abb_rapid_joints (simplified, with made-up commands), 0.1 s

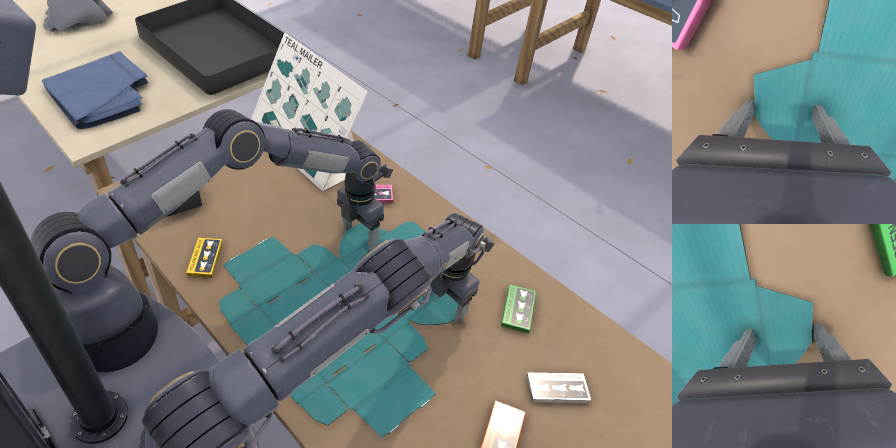R joints -1 79 5 43 -26 61 15, 658 -136 14, 0 3 -100, 0 -100 -3, 78. L joints -5 79 -6 43 -14 60 11, 658 135 14, 0 -3 -100, 1 -100 3, 78. Torso joints 572. Base. Camera -48 -623 1098, 45 54 -71, 77 -64 0
T_ROB_R: MoveAbsJ [-0.8,78.8,4.5,43.3,-26.0,61.0,15.1], v10, fine, tool0;
T_ROB_R: g_MoveTo 78.0;
T_ROB_L: MoveAbsJ [-4.6,78.8,-5.9,43.4,-14.2,59.7,11.1], v10, fine, tool0;
T_ROB_L: g_MoveTo 78.4;
Set_torso [572.2];
Set_base [0.0,0.0,0.0];

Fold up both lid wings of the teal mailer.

T_ROB_R: MoveAbsJ [-3.1,79.9,2.8,42.1,-27.1,62.3,17.3], v100, fine, tool0;
T_ROB_R: g_MoveTo 77.8;
T_ROB_L: MoveAbsJ [-6.8,79.6,-7.8,42.8,-15.3,60.5,13.5], v100, fine, tool0;
T_ROB_L: g_MoveTo 78.0;
Set_base [0.1,0.0,0.0];
